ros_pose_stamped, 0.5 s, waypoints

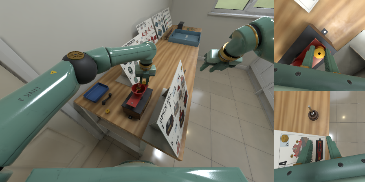R 520 -362 1125, 46 -12 -88, -24 -97 1, 36. L 549 -48 998, 1 0 -100, 5 -100 0, 25. Base. Head 0 49. Camera 131 -1 1407, 65 0 -76, 0 -100 0
right_pose: {position: {x: 0.5196, y: -0.3622, z: 1.1251}, orientation: {x: 0.962, y: -0.116, z: 0.244, w: 0.033}}
right_gripper: {position: 0.0360}
left_pose: {position: {x: 0.5493, y: -0.0482, z: 0.9978}, orientation: {x: -1.000, y: -0.025, z: -0.003, w: 0.002}}
left_gripper: {position: 0.0252}
base: {forward: 0.0000, left: 0.0000, turn_left: 0.000}
head: {pan: -0.005, tilt: 0.862}

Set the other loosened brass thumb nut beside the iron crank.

right_pose: {position: {x: 0.5196, y: -0.3622, z: 1.1250}, orientation: {x: 0.962, y: -0.116, z: 0.244, w: 0.033}}
left_pose: {position: {x: 0.5496, y: -0.0482, z: 0.9984}, orientation: {x: -0.845, y: -0.535, z: -0.006, w: -0.002}}
left_gripper: {position: 0.0000}
base: {forward: 0.0001, left: 0.0000, turn_left: 0.000}
head: {pan: -0.003, tilt: 0.860}
